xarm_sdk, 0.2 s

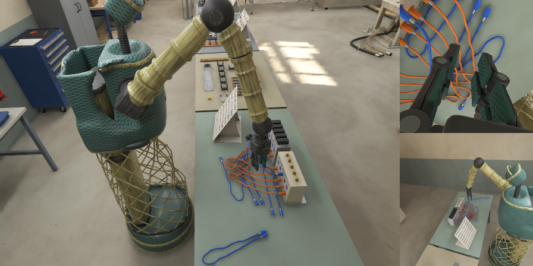R 632 -388 221, 2 -6 -100, -96 -29 0, 28. Base. Camera 307 -1196 1141, 4 76 -65, 99 -10 -5
arm.set_servo_cartesian([631.7, -388.3, 221.3, 180.0, -3.4, -73.4])
arm.set_gripper_position(213)
base.move(0.0, 0.0, 0.0)

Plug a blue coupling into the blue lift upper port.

arm.set_servo_cartesian([617.8, -431.1, 222.9, 179.8, -3.9, -79.9])
base.move(0.0, 0.1, 0.0)
